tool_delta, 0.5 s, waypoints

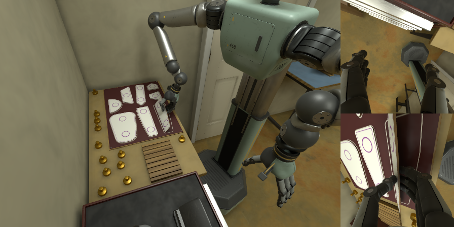R -24 764 874, -40 91 -13, 87 42 27, 0, tips 0 -8 145, 23 8 146, 0 8 146, -23 8 146. L 319 560 294, 1 100 1, -55 0 83, 126, tips 0 76 145, 23 -74 147, 0 -74 147, -23 -74 147. Base. Camera 1676, 1 67 74, 100 -2 0

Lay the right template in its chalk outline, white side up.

R499510508500499500500t500512495i500494498m500494498r500494498 L501499500500500500500 B500500500
